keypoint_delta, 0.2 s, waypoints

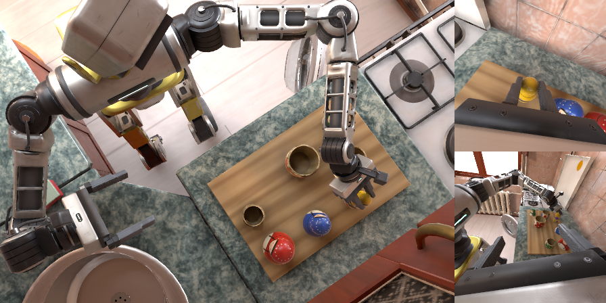R -188 715 5, 82 37 44, 56 -33 -76, 110. L 359 941 4, 53 67 -52, -70 -1 -72, 32. Base. Camera 1065, 0 99 14, 100 0 0

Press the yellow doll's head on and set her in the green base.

R500500500 L499517500525500524480499478 B500500500
